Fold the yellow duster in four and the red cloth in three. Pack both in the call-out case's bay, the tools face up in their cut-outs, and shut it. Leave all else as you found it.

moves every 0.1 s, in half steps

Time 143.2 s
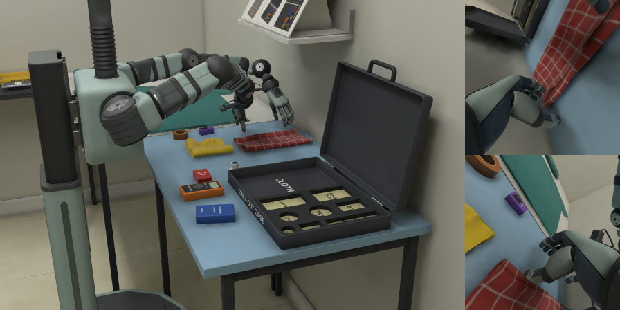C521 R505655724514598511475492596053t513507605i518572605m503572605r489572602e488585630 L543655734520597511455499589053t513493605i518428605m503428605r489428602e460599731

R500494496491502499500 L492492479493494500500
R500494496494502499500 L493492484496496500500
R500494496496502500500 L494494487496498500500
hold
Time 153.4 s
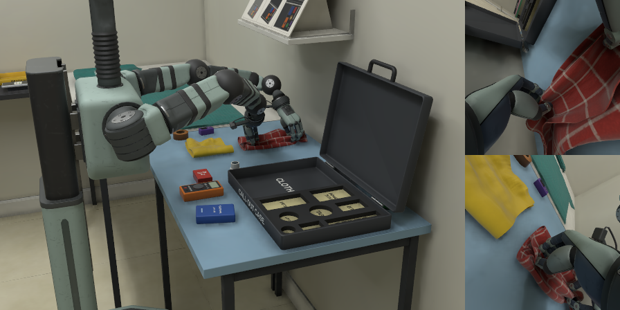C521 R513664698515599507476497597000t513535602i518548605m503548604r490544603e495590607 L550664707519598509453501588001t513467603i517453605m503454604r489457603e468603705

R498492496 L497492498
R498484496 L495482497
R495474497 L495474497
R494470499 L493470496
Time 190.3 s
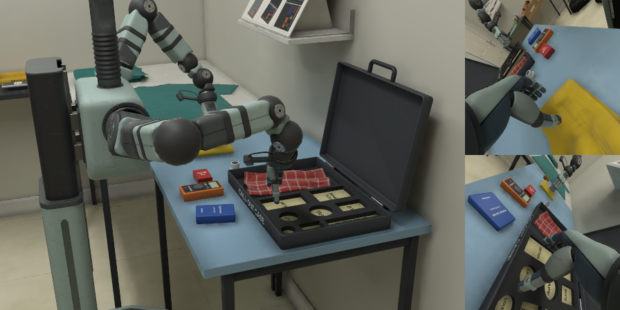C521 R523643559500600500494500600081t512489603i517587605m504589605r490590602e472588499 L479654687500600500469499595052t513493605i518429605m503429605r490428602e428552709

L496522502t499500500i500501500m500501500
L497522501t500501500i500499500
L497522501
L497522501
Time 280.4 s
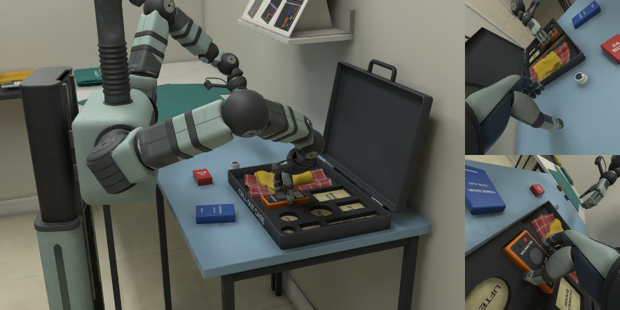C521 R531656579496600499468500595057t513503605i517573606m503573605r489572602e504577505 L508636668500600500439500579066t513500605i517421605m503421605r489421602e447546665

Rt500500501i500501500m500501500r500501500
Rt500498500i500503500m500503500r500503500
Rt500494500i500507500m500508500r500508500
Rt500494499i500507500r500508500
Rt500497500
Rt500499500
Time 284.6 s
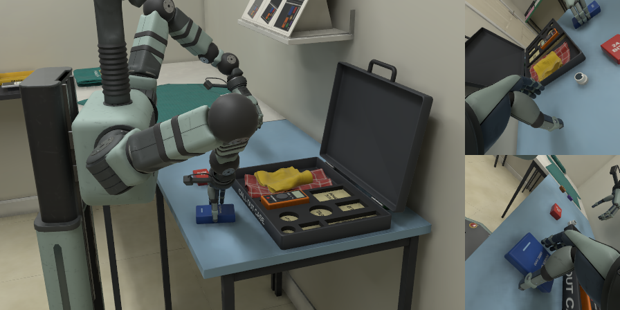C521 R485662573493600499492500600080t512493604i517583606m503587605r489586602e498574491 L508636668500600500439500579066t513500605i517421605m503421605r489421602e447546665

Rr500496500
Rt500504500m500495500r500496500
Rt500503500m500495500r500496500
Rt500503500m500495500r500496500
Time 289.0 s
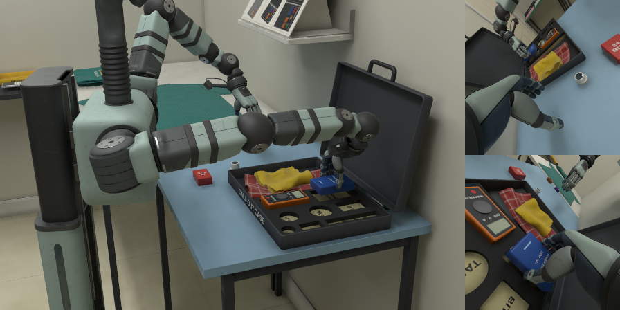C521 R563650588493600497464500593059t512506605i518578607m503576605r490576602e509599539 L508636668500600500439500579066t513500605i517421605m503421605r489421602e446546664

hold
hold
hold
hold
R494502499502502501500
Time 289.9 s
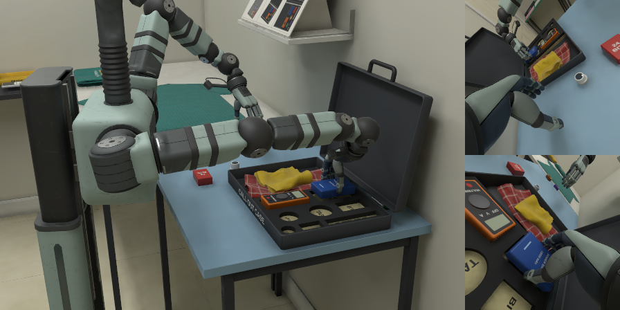C521 R563652589493600498466500594059t512506605i518578607m503576605r490576602e509601540 L508636668500600500439500579066t513500605i517421605m503421605r489421602e446546664

Rt500526496i499492501r500494500
hold
R493498496
hold
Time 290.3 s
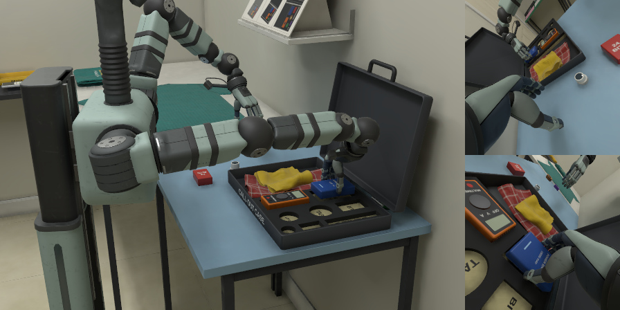C521 R563653589493600498465500594059t512506605i517578607m503577605r489576602e509601540 L508636668500600500439500579066t513500605i517421605m503421605r489421602e446546665

R493500496
R492504498
R492506498
R495506497
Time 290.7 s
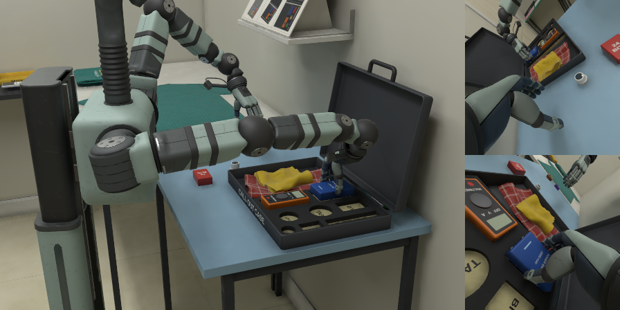C521 R562654589493600498466500594059t512506605i517578607m503577605r489576602e509600539 L508636668500600500439500579066t513500605i517421605m503421605r489421602e446546665

R495504497
R494504499
R495502497
R495502497
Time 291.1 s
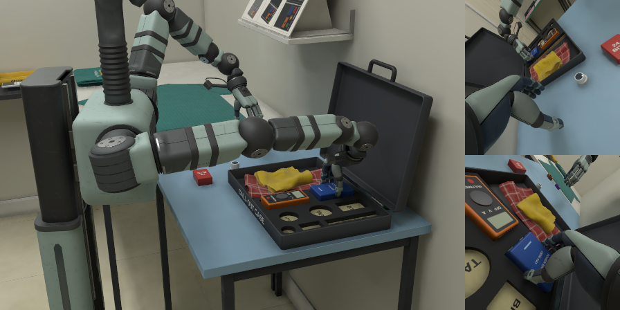C521 R562655589493600498466500594059t512506605i517578607m503577605r489576602e509601539 L508636668500600500439500579066t513500605i517421605m503421605r489421602e446546665

hold
R495498497
hold
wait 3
R493496496
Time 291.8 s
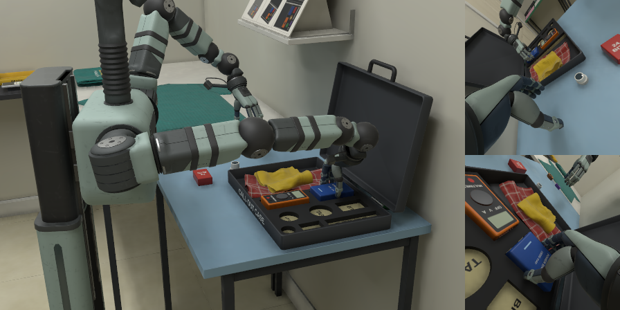C521 R562656589493600498466500594059t512506605i517578607m503577605r489576602e509601539 L508636668500600500439500579066t513500605i517421605m503421605r489421602e446546664

R490496497
hold
hold
R495498497t501520498i500494500m501491499r500496500
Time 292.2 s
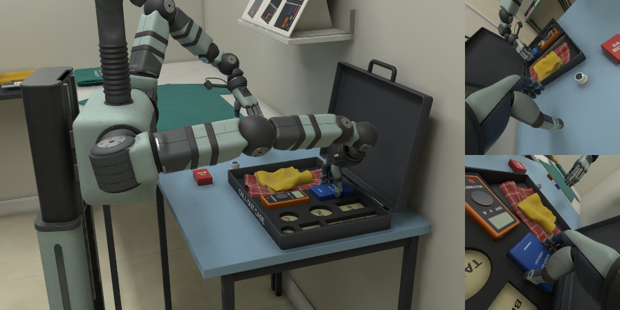C521 R562656589493600498466500594059t512506605i517578607m503576605r489576602e509599537 L508636668500600500439500579066t513500605i517421605m503421605r489421602e446546664

Rt500507500i500498500m500497500r500499500
Rt500499500i500501500m500501500r500501500
hold
Ri500501500m500501500r500501500
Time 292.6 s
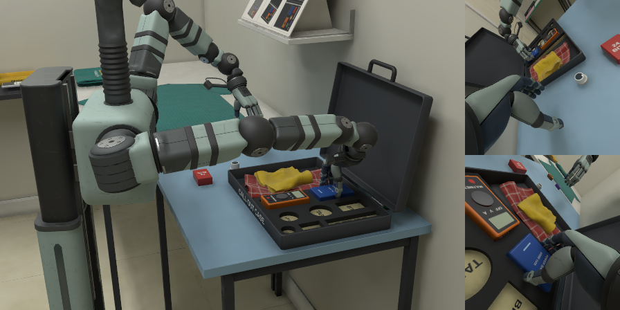C521 R562656589493600498466500594063t512503605i517579607m503578605r489577602e509600538 L508636668500600500439500579066t513500605i517421605m503421605r489421602e446546664

Rt500499500i500501500m500501500r500501500
R495498497t500498500i500502500m500503500r500503500
Rt500493500i500504499m500505500r500506500
Rt501493500i501506498
Ri501507498
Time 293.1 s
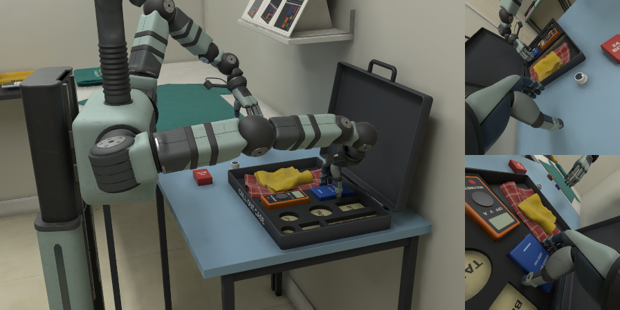C521 R562655588493600498466500594073t512497605i517582606m503583605r489583602e509599537 L508636668500600500439500579066t513500605i517421605m503421605r489421602e447546665

hold
hold
R497492498
R497484498i500500499
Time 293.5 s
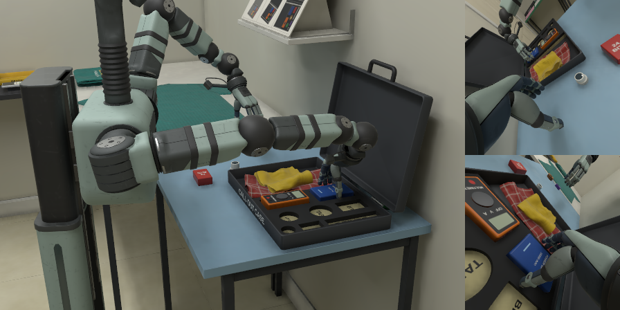C521 R562655589493600498466500594077t512495605i518587605m503583605r489584602e509599538 L508636668500600500439500579066t513500605i517421605m503421605r489421602e447546665

R495476497i500499500
R495472497i500499500
R495472497i500500499
R495474497i500501499
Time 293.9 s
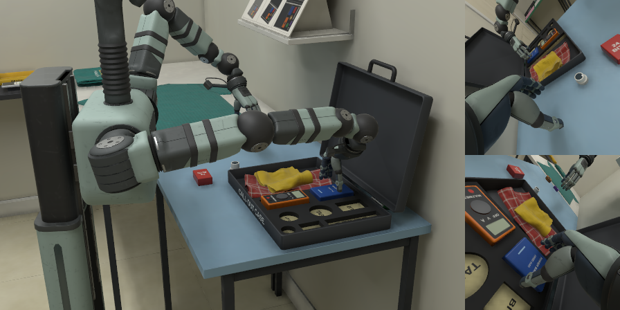C521 R562650589493600498465500594075t512495605i517582606m503583605r489584602e509596537 L508636668500600500439500579066t513500605i517421605m503421605r489421602e447546665

R495480497i500502499
R497488498
R497492498
hold
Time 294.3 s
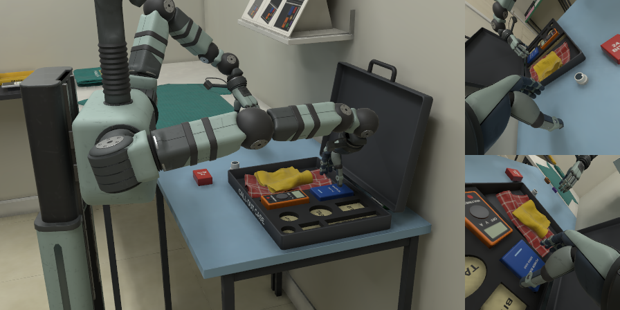C521 R562647589493600498465500594074t512495605i517580607m503583605r489584602e509595537 L508636668500600500439500579066t513500605i517421605m503421605r489421602e447546665

hold
hold
R493492496503508499500t500503500m501497500r501497500
R489482496504514498500t500507500i500501499m501493500r501493500
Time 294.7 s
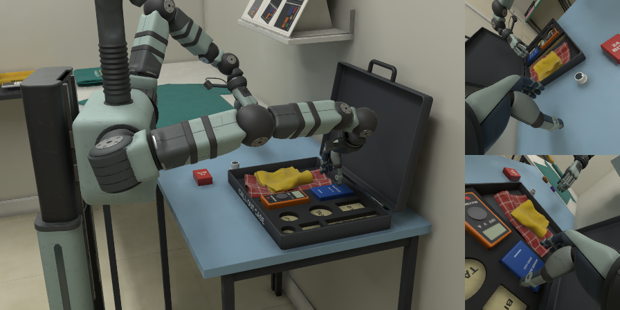C521 R562646589493600499469499595071t512497605i517580607m503582605r489582602e509593535 L508636668500600500439500579066t513500605i517421605m503421605r489421602e447546665

R482468494505520499500t500509500i500497499m500490500r500490500
R481460493507528500500t500510500i500496498m500489500r500489500
R481456496508530498500t500511500m500489500r500489500e494462436
R483456497509530496500t500510500i500496499m500489500r500489500e494474440
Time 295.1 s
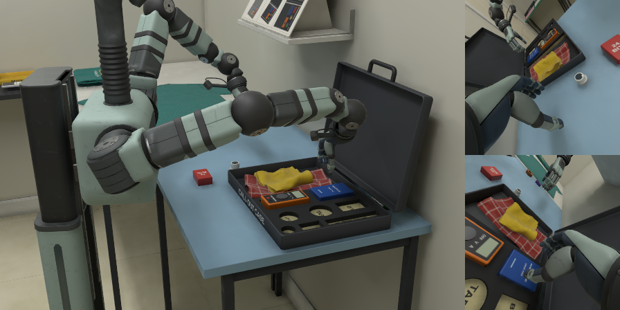C521 R558637588495600506489494599050t513509605i517575605m503568605r490568602e508582522 L508636668500600500439500579066t513500605i517421605m503421605r489421602e446546665

R485456498509530496500t500510500i500493500m500489500r500489500
R488456497509528496500t500509500i500490500m500495500r500495500
R489456498509528496500t500502500i500489500m500496500r500496500
R488454500511530497500t500503500
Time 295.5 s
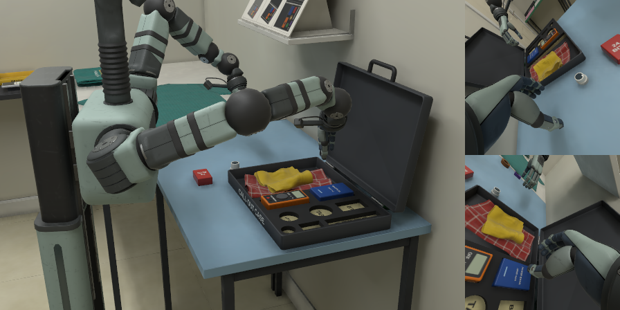C521 R556627588500599514512486598032t513517605i517564605m503560605r490560602e505577509 L508636668500600500439500579066t513500605i517421605m503421605r489421602e447546665

R490456501512530496500i500495500
R493454500511528493500t500504499m500498500
R495454501511526493500t501513497i500493499m500496499
R496452502513528494500t500501500i500498500m500501500
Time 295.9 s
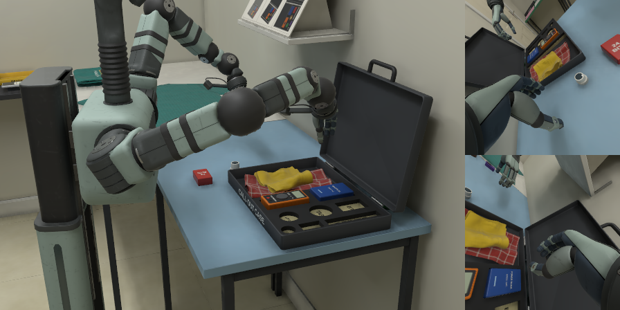C521 R555617589509597522532477592019t513525603i517557605m503557605r490559602e502574500 L508636668500600500439500579066t513500605i517421605m503421605r489421602e447546665

R498452503513528494500m500501500
R500454504514526492500
R501454505512526491500t500497500e493494491
R502454508512526491500
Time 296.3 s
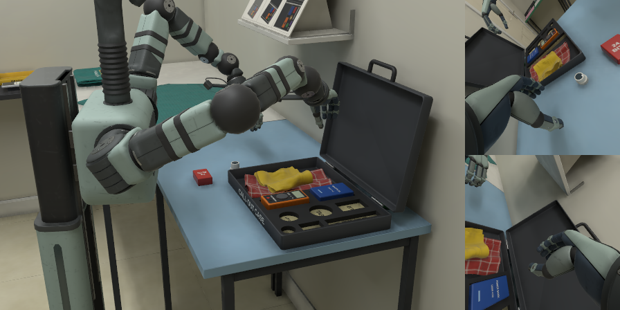C521 R556607591519594528548466581025t513520604i517558605m503558605r490559602e499572497 L508636668500600500439500579066t513500605i517421605m503421605r489421602e447546665

R507454509513526489500
R508454510513526489500
R508454510513526489500
R510454511514526488500
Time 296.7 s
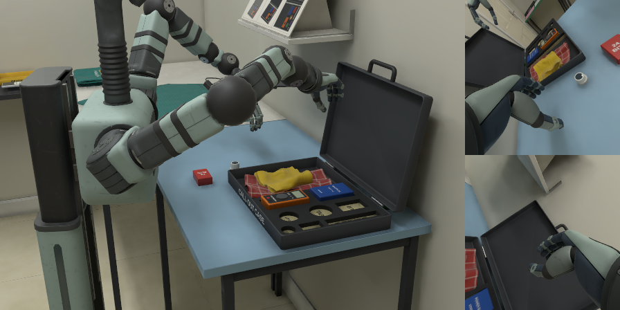C521 R559597594533589533560454565026t513520604i517558605m503558605r490559602e498568498 L508636668500600500439500579066t513500605i517421605m503421605r489421602e447546665

R512454512514526488500
R514454511512526488500
R518452513512526488500
R523452516510528487500
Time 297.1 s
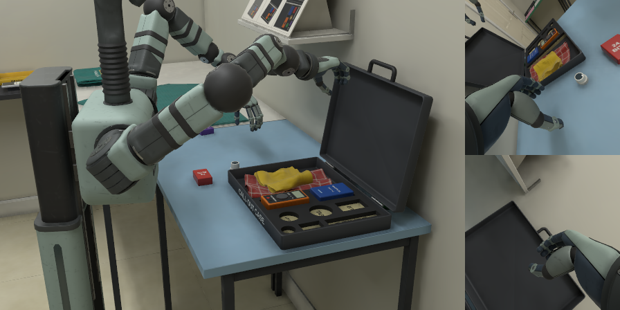C521 R563586597547582533567443547026t513520604i517558605m503558605r490559602e496563504 L508636668500600500439500579066t513500605i517421605m503421605r489421602e447546665

R531450518511528486500
R540452519508526486500e502494562
R555456521507524488500
R565460525507522488500
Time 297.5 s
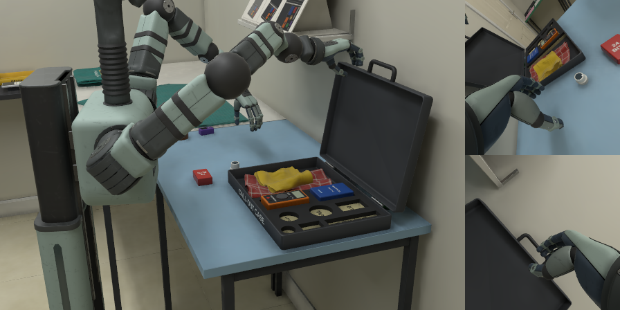C521 R575576602560575527569434530026t513520604i517558605m503558605r490559602e496561517 L508636668500600500439500579066t513500605i517421605m503421605r489421602e447546665

R562466525504518489500
R555476521502514492500
R543482514501508494500
R531488507500504496500
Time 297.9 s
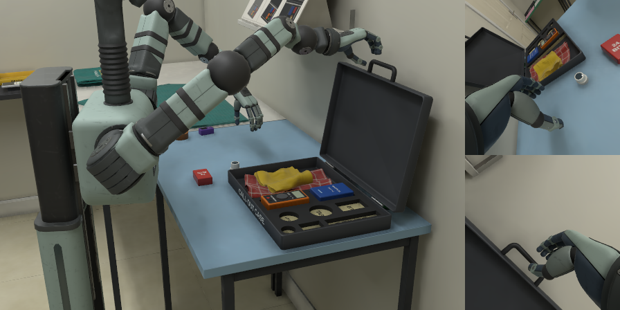C521 R586571607566571523567430523026t513520604i517558605m503558605r490559602e496563533 L508636668500600500439500579066t513500605i517421605m503421605r489421602e447546664

R513494501
R501498498501502498500
hold
hold
hold
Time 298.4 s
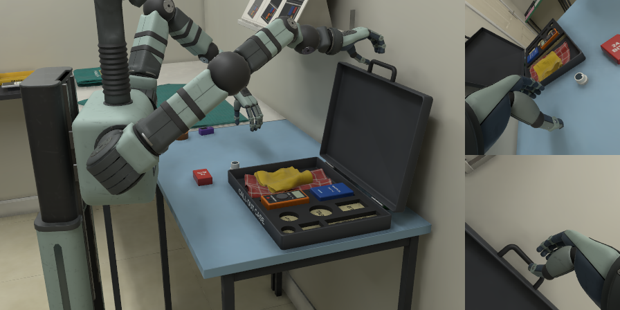C521 R588571607567571522567429522026t513520604i517558605m503558605r490559602e496564535 L508636668500600500439500579066t513500605i517421605m503421605r489421602e446546664

hold
R499500497
hold
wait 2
R502500501
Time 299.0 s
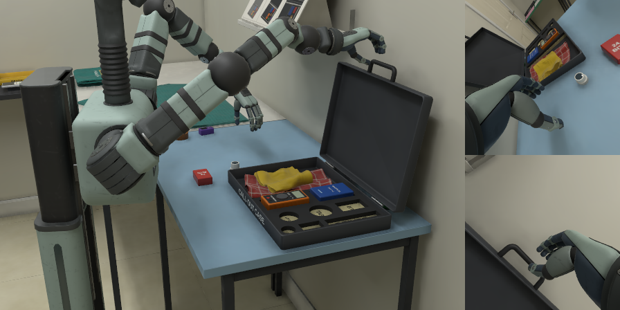C521 R588571607567571522567429522026t513520604i517558605m503558605r490559602e496565535 L508636668500600500439500579066t513500605i517421605m503421605r489421602e446546664

R505502503
R510506506
R513510505
R513512505
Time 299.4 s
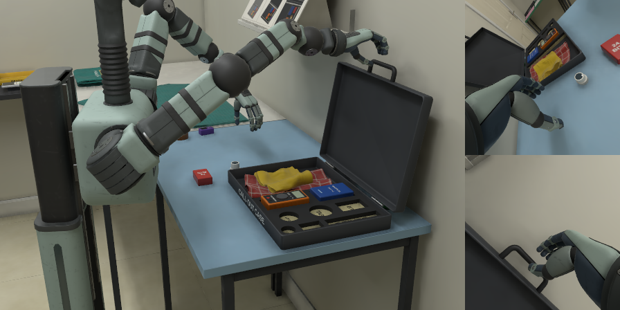C521 R591573609567571522567429522026t513520604i517558605m503558605r490559602e497567539 L508636668500600500439500579066t513500605i517421605m503421605r489421602e446546664

R514512504
R514512504
R512514503
R512512500
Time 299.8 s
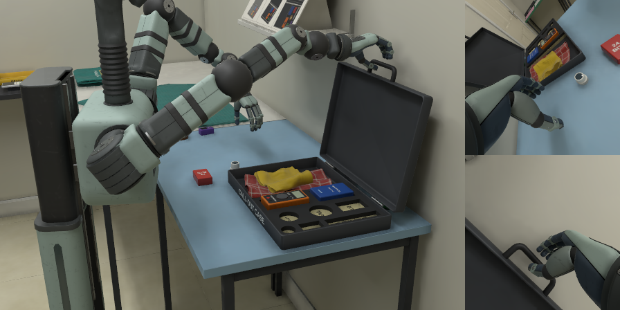C521 R594576611567571522567429522026t513520604i517558605m503558605r490559602e498570543 L508636668500600500439500579066t513500605i517421605m503421605r489421602e446546664

R509512501
R505510499
R501506498
hold
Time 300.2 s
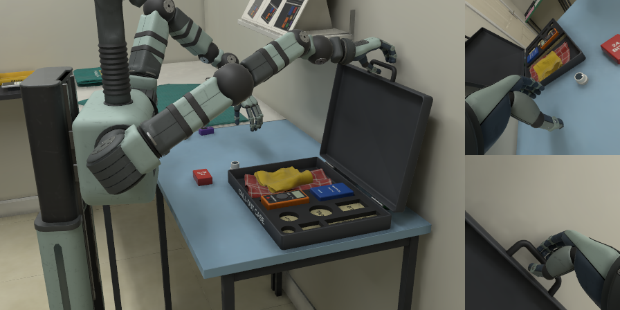C521 R596578611567571522567429522026t513520604i517558605m503558605r490559602e498573545 L508636668500600500439500579066t513500605i517421605m503421605r489421602e446546664

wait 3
Rt500501500i500498500m500499500r500498500
Rt500504500i500495500m500495500r500495500
Rr500495500
Rt500504500i500495500m500495500r500495500
